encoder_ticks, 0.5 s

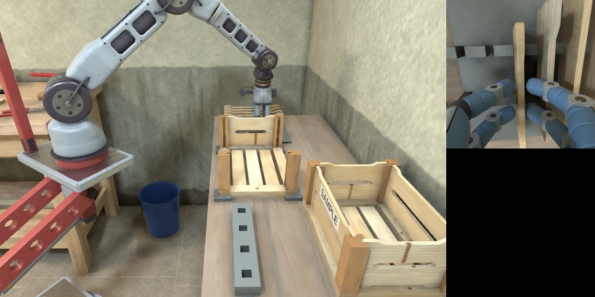R joints 33 46 84 8 48 -72, 862 -337 54, 9 6 -99, 82 56 11, 13, tips 18 -14 146, 18 15 146, -18 15 147, -18 -14 146. Torso joints 377. Base. Camera -168 -869 522, 73 51 -46, 57 -82 -1
2422,2574,2998,2137,2592,1227,13,18,-14,146,18,15,146,-18,15,147,-18,-14,146,377,0,0,2048

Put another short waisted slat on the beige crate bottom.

2423,2580,2996,2141,2592,1225,6,18,-9,146,18,11,146,-18,10,147,-18,-9,146,377,0,0,2048
